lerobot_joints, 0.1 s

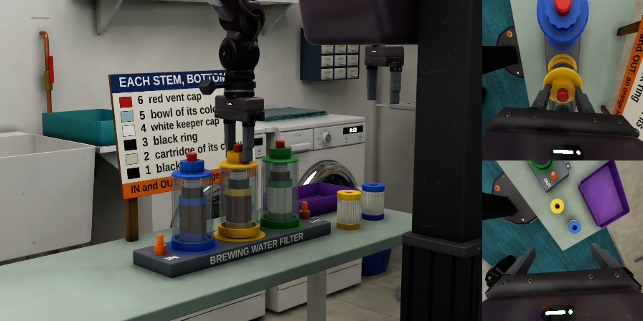R joints 28 94 -34 123 -82 0 59, 336 -400 1085, 0 0 -100, 88 -47 0, 110. L joints 101 2 -127 97 -53 7 -92, 412 -10 983, 0 0 -100, 100 -9 0, 47. Torso joints 890. Base. Camera -694 1011 1218, 72 -67 -16, -68 -73 0
{"right_j1.pos": 27.6, "right_j2.pos": 94.4, "right_j3.pos": -34.2, "right_j4.pos": 123.2, "right_j5.pos": -82.5, "right_j6.pos": -0.4, "right_j7.pos": 58.7, "right_grip.pos": 100, "left_j1.pos": 101.2, "left_j2.pos": 2.3, "left_j3.pos": -127.0, "left_j4.pos": 96.5, "left_j5.pos": -52.6, "left_j6.pos": 6.7, "left_j7.pos": -92.0, "left_grip.pos": 42, "t1.pos": 890.3, "forward.pos": 0.0, "left.pos": 0.0, "turn_left.pos": 0.0}

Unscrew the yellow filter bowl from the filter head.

{"right_j1.pos": 27.6, "right_j2.pos": 94.6, "right_j3.pos": -34.2, "right_j4.pos": 123.3, "right_j5.pos": -82.3, "right_j6.pos": -0.4, "right_j7.pos": 58.8, "right_grip.pos": 100, "left_j1.pos": 97.4, "left_j2.pos": 5.1, "left_j3.pos": -122.4, "left_j4.pos": 95.6, "left_j5.pos": -57.5, "left_j6.pos": 4.2, "left_j7.pos": -69.7, "left_grip.pos": 34, "t1.pos": 890.4, "forward.pos": 0.1, "left.pos": 0.1, "turn_left.pos": 0.0}
